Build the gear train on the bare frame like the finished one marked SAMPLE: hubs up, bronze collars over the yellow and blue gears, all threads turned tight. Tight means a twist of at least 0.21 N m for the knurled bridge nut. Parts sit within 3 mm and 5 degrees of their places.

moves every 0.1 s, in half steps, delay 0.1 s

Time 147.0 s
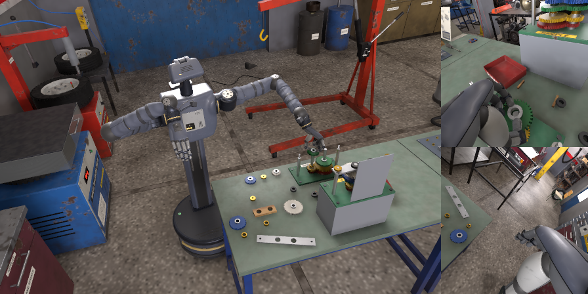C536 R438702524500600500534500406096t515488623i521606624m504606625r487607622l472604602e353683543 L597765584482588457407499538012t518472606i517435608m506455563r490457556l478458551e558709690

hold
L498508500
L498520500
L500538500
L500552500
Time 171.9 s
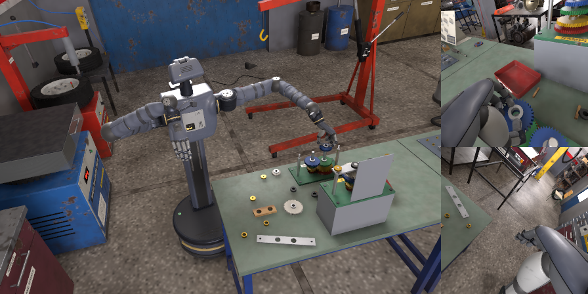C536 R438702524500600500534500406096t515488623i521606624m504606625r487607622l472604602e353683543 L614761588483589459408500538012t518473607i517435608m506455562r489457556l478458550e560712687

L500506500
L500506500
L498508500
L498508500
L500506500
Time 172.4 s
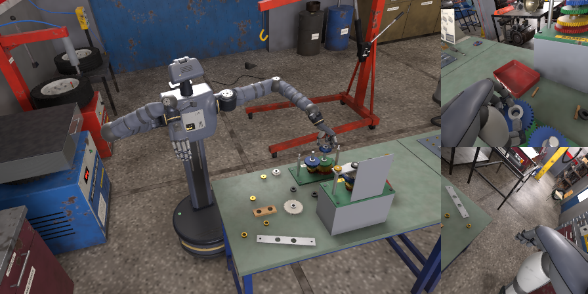C536 R438702524500600500534500406096t515488623i521606624m504606625r487607622l472604602e353683543 L614763588483588457408500538012t518473607i517435608m506455562r489457556l478458550e559712688

L498508500
L498506500
hold
hold
hold
L498508500
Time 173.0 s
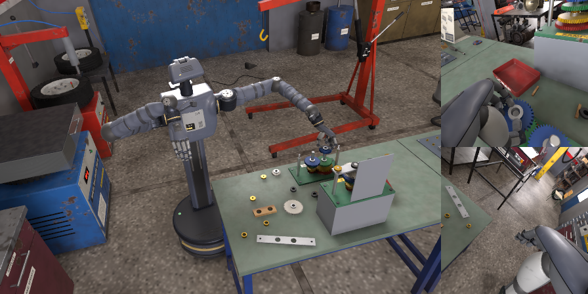C536 R438702524500600500534500406096t515488623i521606624m504606625r487607622l472604602e353683543 L614765588482589457408500538012t518473607i517435608m506455562r489457556l478458550e560712688

L498524500
L498544500
L498556500
L498552500498500500500
L498540500
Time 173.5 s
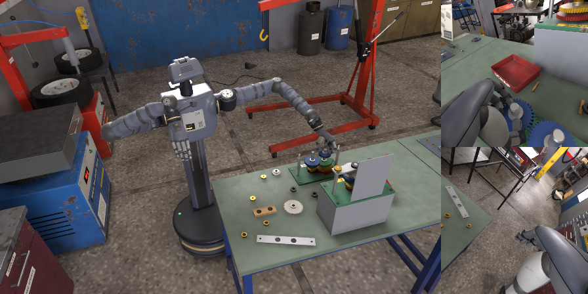C536 R438702524500600500534500406096t515488623i521606624m504606625r487607622l472604602e353683543 L614774588482589457408500538012t518472607i517435608m506455562r489457556l478458550e560712686

L498526500
L498516500
hold
hold
L498500500
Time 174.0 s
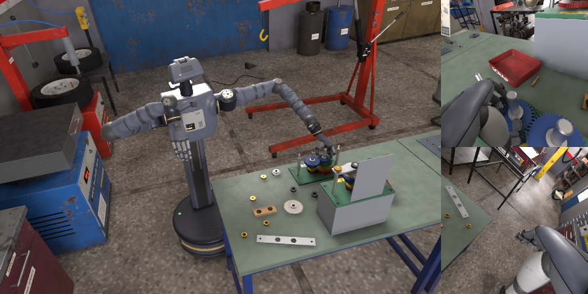C536 R438702524500600500534500406096t515488623i521606624m504606625r487607622l472604602e353683543 L614781588482588456408500538012t518472607i517435609m506455562r489457556l478458550e561713684

hold
Lt500491497i502511495
Lt500497499i501504499
Lt500501500i500499500
L500498500t500503500i500498500
L500496500t500504501i500497500
Lt499505501i499496500
L500496500t499503499i499495499m500501505r500502504l501502504
L500488500m500501506r500501504l500501503
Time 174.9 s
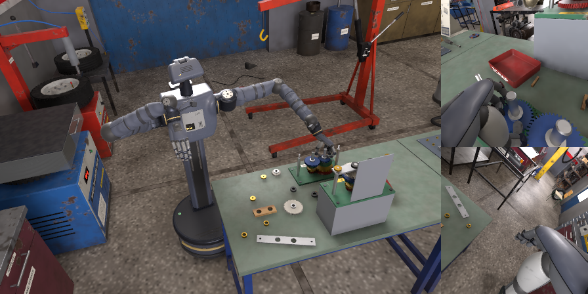C536 R437702524500600500534500406096t515488623i521606624m504606625r487607622l472604602e353683543 L614780588482588456408500538019t517477608i517431609m506455562r489457556l478458551e561713684

L500472500t500500499i500498499m500500506r500502507l501502506
L500448502m500500506l500501503
L496428499m500500506r500500504l501502503
L475424478r500500502l501501503
L455438456r500500502l501500502
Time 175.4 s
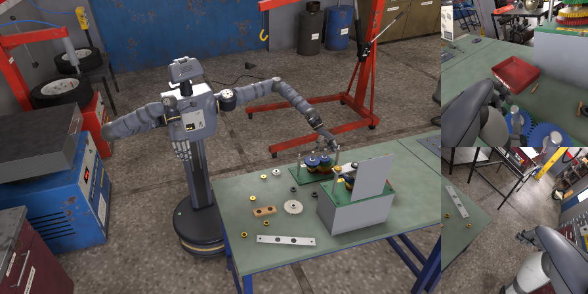C536 R437702524500600500534500406096t515488623i521606624m504606625r487607622l472604602e353683543 L613768588483588456408501538020t517478606i517428608m506457573r490459563l478461557e560712687

L439464438502502500500r500500502
L429488428l500499501
L424504425500502500500r500500501l500500501
L424512425500504500500
L425518427
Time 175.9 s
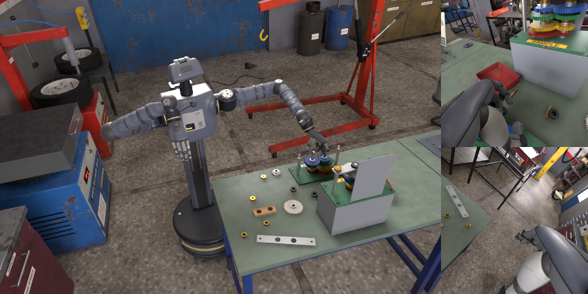C536 R437702524500600500534500406096t515488623i521606624m504606625r487607622l472604602e353683543 L596762570482588457408501539021t517478606i517428608m506456574r490459566l478461559e562713681

L425520427500504500500
L425524427500504500500e514512434
L427526427502504500500e513510428
L427528429502504500500
L427528429502504500500
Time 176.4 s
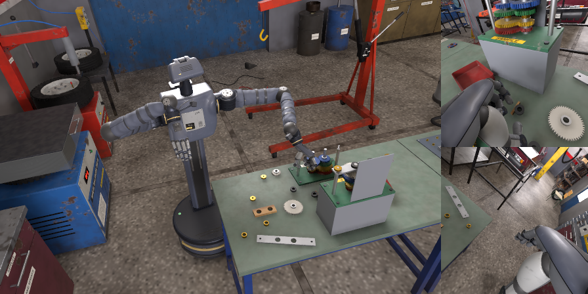C536 R437702524500600500534500406096t515488623i521606624m504606625r487607622l472604602e353683543 L576768550481589459410500543021t517478606i517428608m506456574r490459566l478461559e566717663

L427530431500504500500
L429532430500504498500
L429534430502504498500
L429534430502504500500e483522412
L427536431500504500500e480518416
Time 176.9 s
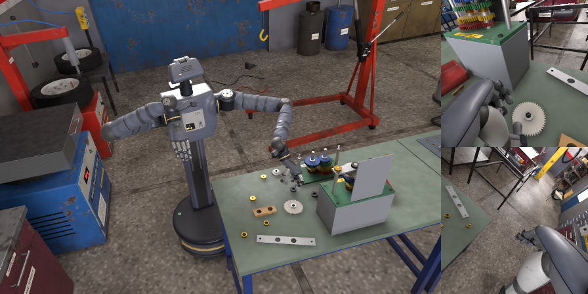C536 R437702524500600500534500406096t515488623i521606624m504606625r487607622l472604602e353683543 L556777531480590460411500546021t517478606i517428608m506456574r490459566l478461559e566724641

L429538430500504500500
L430538432500504500500
L430540432500504500500
L430544434
L432546436500502498500e448528422
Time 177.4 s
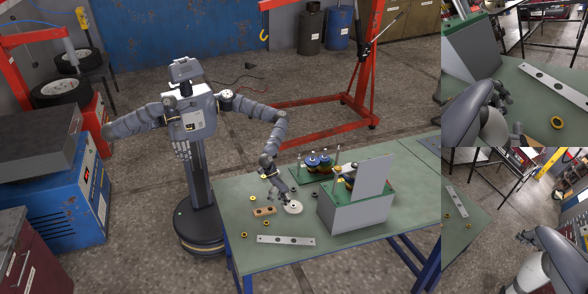C536 R437702524500600500534500406096t515488623i521606624m504606625r487607622l472604602e353683543 L537788512478590462413500550020t517478606i517428608m506456574r490459566l478461559e558731619

L440546440500502498500e448524433
L450544451e453522446
L467536468500500500500e464520464
L483524485
L493512495
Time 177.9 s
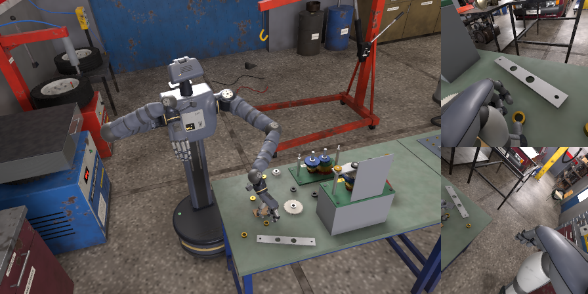C536 R437702524500600500534500406096t515488623i521606624m504606625r487607622l472604602e353683543 L524799499478590462414500550020t517478606i517428608m506456574r490459566l478461559e545737603

hold
hold
hold
L502506502
L504514501
L502522500
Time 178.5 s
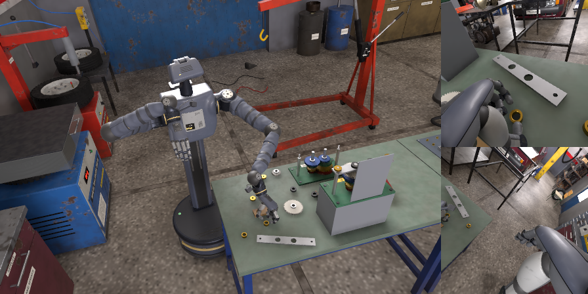C536 R437702524500600500534500406096t515488623i521606624m504606625r487607622l472604602e353683543 L524801499478590462414500550020t517478606i517428608m506456574r490459566l478461559e544739602

L500524500
L500520500
L500514500
hold
L500502502500500502500
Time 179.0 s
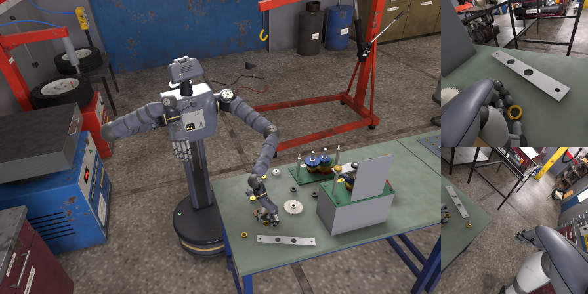C536 R437702524500600500534500406096t515488623i521606624m504606625r487607622l472604602e353683543 L524806498478590462414500551020t517478606i517428608m506456574r490459566l478461559e543741602

Li500501500
L500502500
Lt500496500i500504500
Lt500488500i501512500
Lt500498500i500501500
Lt500497499i501503499m500500498r500500498l501499498
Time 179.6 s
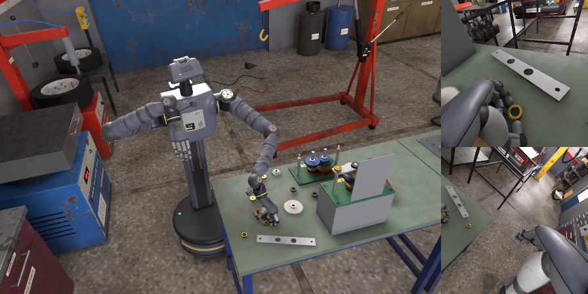C536 R437702524500600500534500406096t515488623i521606624m504606625r487607622l472604602e353683543 L524806499477590462414500551015t517474606i517433607m506456574r490459566l478461559e543742602

Lt500496498i501504497m500500497r500500497
Lt500497499i501503499m500500497l501499497
Lm500500497r500500497
Li500501500m500500497r500500497l500500498
Lt500498500i500502500m500500497l500500498
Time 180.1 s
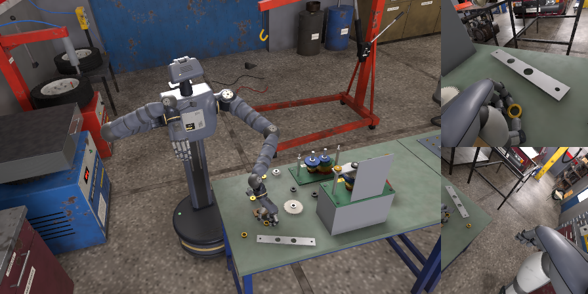C536 R437702524500600500534500406096t515488623i521606624m504606625r487607622l472604602e353683543 L524806499478590462414500550011t518471606i518435607m506456570r490459562l479460556e543742602

Lm500500497r500500497l500500498
hold
hold
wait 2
L502494502
L505484505
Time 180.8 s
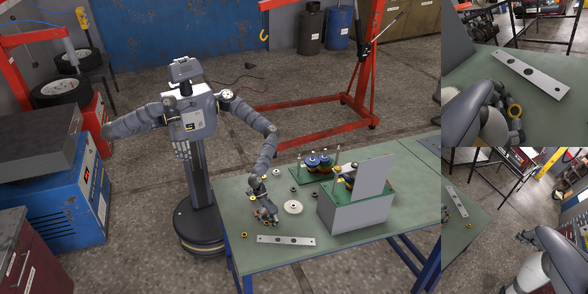C536 R437702524500600500534500406096t515488623i521606624m504606625r487607622l472604602e353683543 L524806499478590462414500551011t518471606i518434607m506456567r490459559l479460554e543742602

L512470512t500497499i500503499r500499499l500499500
L523460522
L543450541e545468542
L556446556e554462559
L566446565500498500500i500504499e555464571
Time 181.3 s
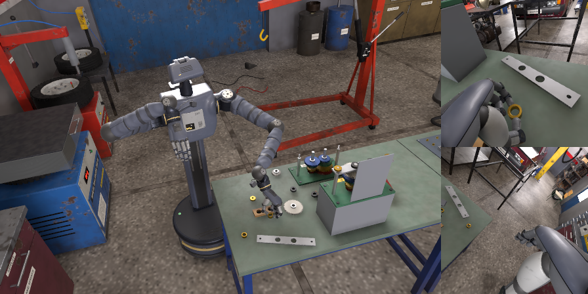C536 R437702524500600500534500406096t515488623i521606624m504606625r487607622l472604602e353683543 L531796505478590462414500550011t518471606i517435608m506456567r490458559l478459554e549737608

L568452568t501496499m500499499l501500499e549466576
L571454570500498500500t501495499i501505498m500499498r500499499e544468579
L571458570500496500500t500494498m500499497r500499498l500499498e538468582
L571460570500496500500i501506497
L573462569500496500500m500500498r500499498
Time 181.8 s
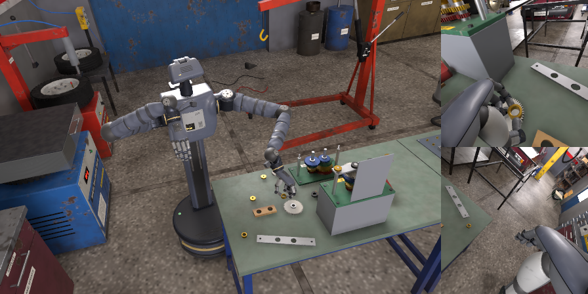C536 R437702524500600500534500406096t515488623i521606624m504606625r487607622l472604602e353683543 L550783524479590461412501548011t518471606i518435608m506455564r490458557l478459552e562728629

L573464571t500497499i500503499
L573464571502496500500m500500501r500500501
L573464571l501501501
L573466571500496500500m500500502r500501502
L573468573500496500500m500501502
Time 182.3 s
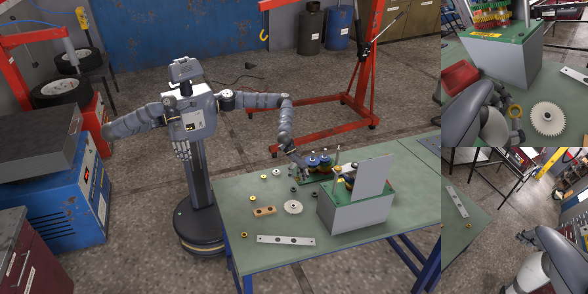C536 R437702524500600500534500406096t515488623i521606624m504606625r487607622l472604602e353683543 L570774544481590461411500545011t517471606i517435608m506455564r490458557l478459552e567721651

L573470573500496502500
L573472573500496502500
L575472573500496500500
L576474575500496500500
L576476575500496500500
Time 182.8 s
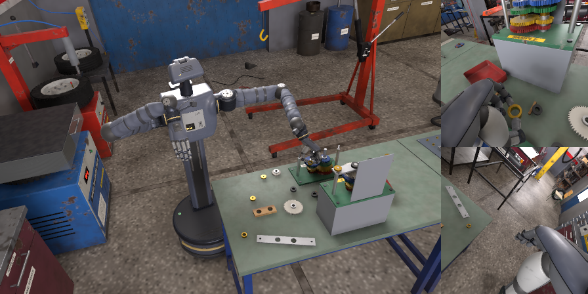C536 R437702524500600500534500406096t515488623i521606624m504606625r487607622l472604602e353683543 L590766564482590460409500541010t517471606i517435608m506456566r490458558l479459553e565716672

L576478575
L573480573500498500500
L570486568500498500500
L563494561
L543504543500498498500
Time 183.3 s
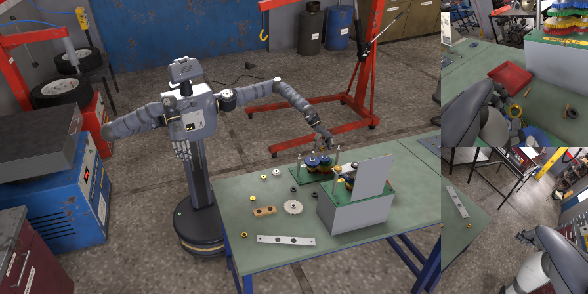C536 R437702524500600500534500406096t515488623i521606624m504606625r487607622l472604602e353683543 L609761583483590459408500539010t517471606i517435608m506456566r490458558l479459553e561712685

L523510524
L510508508i501504498l500500501
L503502504i501503498
hold
hold
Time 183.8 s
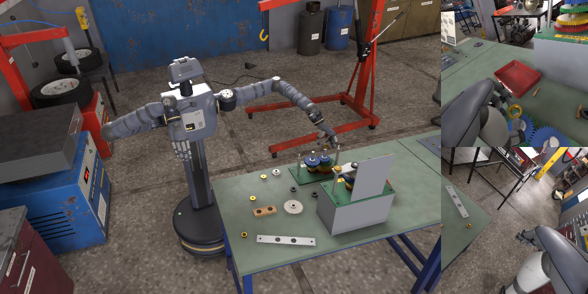C536 R437702524500600500534500406096t515488623i521606624m504606625r487607622l472604602e353683543 L614763588484590459408501539011t517471606i518435608m506456566r490458558l478459553e560711687

L500500500
L500502500498500502500
L498506500e500508502
L498508500496500503500
L498510500496500503500
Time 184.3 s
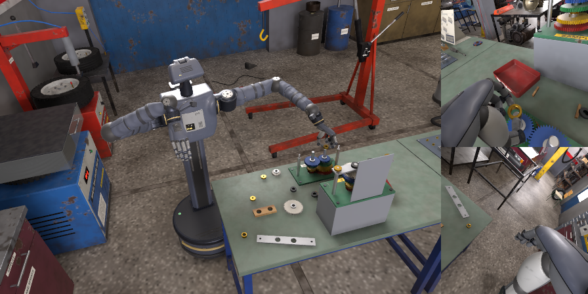C536 R437702524500600500534500406096t515488623i521606624m504606625r487607622l472604602e353683543 L614764588483589458408500539011t517471606i518435607m506456566r490458558l478459553e560712687

L500510500
L498510500
L498508500
L500508500
L500508500
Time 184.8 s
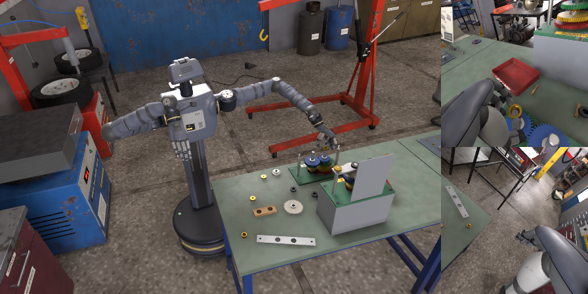C536 R437702524500600500534500406096t515488623i521606624m504606625r487607622l472604602e353684543 L614766588482588457408500539011t517471606i518435607m506456566r490458558l478459553e560712687

L500508500
hold
L500502500
hold
hold
L498508500
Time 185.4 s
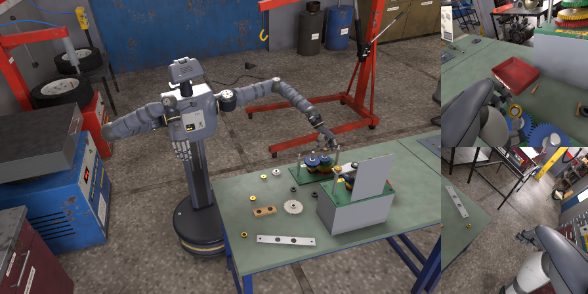C536 R437702524500600500534500406096t515488623i521606624m504606625r487607622l472604602e353684543 L614768588482588457408500539011t517471606i518435607m506456566r490458558l478459553e560712687

L498518500
L500532500
L500542500498500500500
L500536502
L498526502
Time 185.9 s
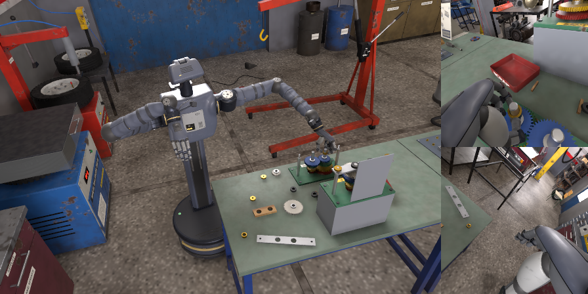C536 R437702524500600500534500406096t515488623i521606624m504606625r487607622l472604602e353684543 L614774588481588457408500539010t517471606i518434607m506456566r490458558l478459553e560713686

L498518500
L498514500
L500508500
hold
hold
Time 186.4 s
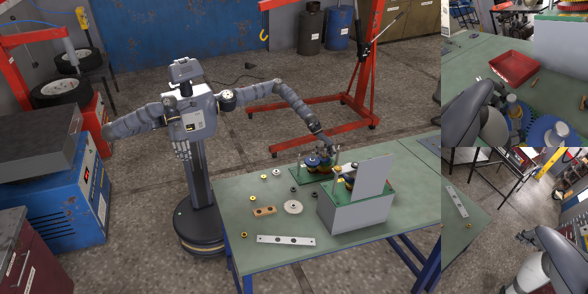C536 R437702524500600500534500406096t515488623i521606624m504606625r487607622l472604602e353684543 L614779588481588456408500539010t517471606i518434607m506456566r490458558l478459553e561713685

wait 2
Lt501498500i500503500
L500498502t500499500i500501500
L500496500t500501500i500499500
L500494500t499502500i500498500
L500484500t500504501i500497500
L498470500t499505500i499496500
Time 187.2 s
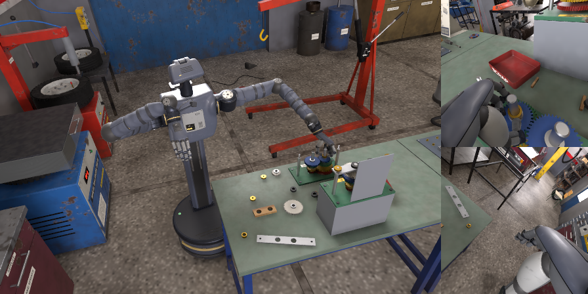C536 R437702524500600500534500406096t515488623i521606624m504606625r487607622l472604602e353684543 L614778588481588457408500539012t517472606i518433608m506456566r490458558l478459553e561713685

L496446499m500500502r500501502l500501501
L491428494m500500505
L468432472t500501500i500499500m500500506l500500502
L441450446t500501500m500500505r500500502l500500502
L426474433m500500504
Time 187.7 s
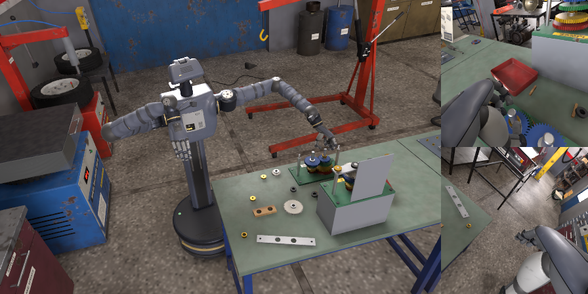C536 R437702524500600500534500406096t515488623i521606624m504606625r487607622l472604602e353684543 L611764586482588456408500538019t517477606i517429608m506456570r490459560l478460555e560712687

L421492428r500500502l500500502
L419504428r500500502
L419508428l500500502
L419512428502500500500r500500502e517510440
Re498494500 L419516428r500500502e516508434
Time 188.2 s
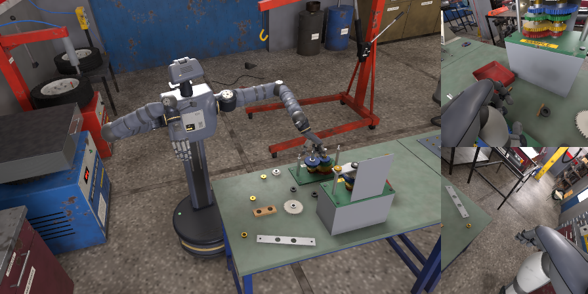C536 R437702524500600500534500406096t515488623i521606624m504606625r487607622l472604602e353684543 L590762567482588456408500538020t517478606i517429608m506456574r490459563l478460557e563715677

L419520428l501500501e514510428
L419518430r500501502l501501502
L419520430l501501501
L421522430
L422524432502500500500
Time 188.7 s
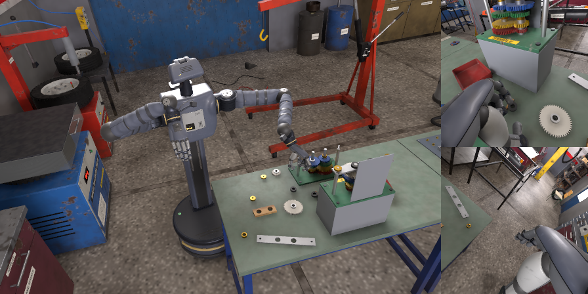C536 R437702524500600500534500406096t515488623i521606624m504606625r487607622l472604602e353683543 L568767547482589457408500538020t517478606i517429608m506456574r490460566l479461560e567718657

L422526432
L421526430e484520405
L421526430e477518405
L422528432500500498500e472518408
L422530434
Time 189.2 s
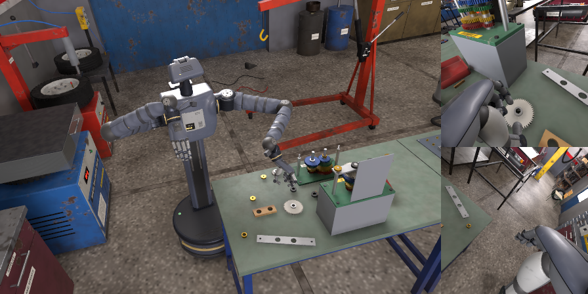C536 R437702524500600500534500406096t515488623i521606624m504606625r487607622l472604602e353683543 L547774528482589458408499538020t517478606i517429608m506456574r490460566l479461559e564724632

L422530432
L422530432502500500500
L424532433e445522415
L423532431e440520420
L424532433e434518423
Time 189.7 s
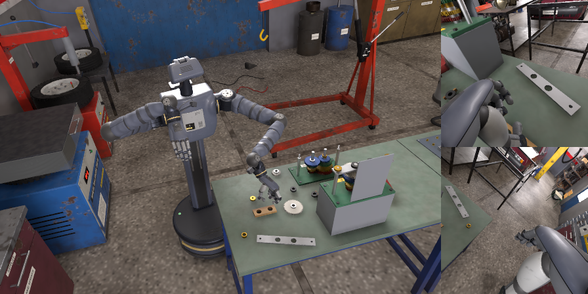C536 R437702524500600500534500406096t515488623i521606624m504606625r487607622l472604602e353683543 L526782510483590459408500538020t517478606i517429608m506456574r490460566l479461559e552731608

L422536436e427520427
L424536433e420522432
L426538435e414524437
L432542442e414524445
L441540450500500498500
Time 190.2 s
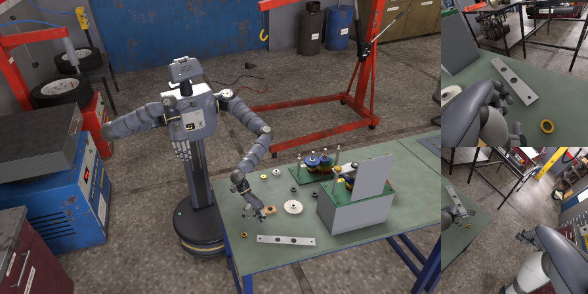C536 R437702524500600500534500406096t515488623i521606624m504606625r487607622l472604602e353683543 L505792491483590459408500538020t517478606i517429608m506456574r490460566l479461559e531736589

L461532467
L480524483
L495514495
hold
L502500500
